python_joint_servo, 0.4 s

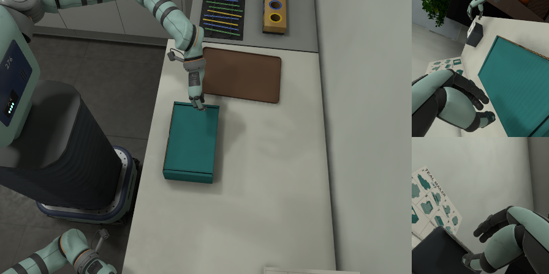R joints 19 76 -60 116 -18 -109 160, 458 -444 84, 78 -44 -45, 39 -22 89, 30, tips 13 18 105, 18 60 106, 4 61 105. L joints 76 52 -61 87 114 -56 -38, 590 90 152, 34 -7 -94, -2 100 -8, 13, tips 13 -26 104, 17 -52 105, 3 -52 106. Torso joints 229. Base. Camera 627 -388 941, -2 42 -91, 99 10 3
right.servo_j([0.338, 1.332, -1.039, 2.023, -0.307, -1.898, 2.789])
right.gripper.move(0.030)
right.move_thumb(0.013, 0.018, 0.105)
right.move_index(0.018, 0.060, 0.106)
right.move_middle(0.004, 0.061, 0.105)
left.servo_j([1.321, 0.911, -1.069, 1.514, 1.988, -0.984, -0.657])
left.gripper.move(0.013)
left.move_thumb(0.013, -0.026, 0.104)
left.move_index(0.017, -0.052, 0.105)
left.move_middle(0.003, -0.052, 0.106)
torso.move(0.229)
base.move(0.000, 0.000, 0.000)

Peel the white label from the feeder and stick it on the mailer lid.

right.servo_j([0.350, 1.310, -1.000, 1.944, -0.348, -1.804, 2.766])
right.move_index(0.018, 0.061, 0.106)
right.move_middle(0.004, 0.060, 0.105)
left.servo_j([1.323, 0.913, -1.069, 1.517, 1.989, -0.984, -0.655])
left.move_middle(0.003, -0.053, 0.105)
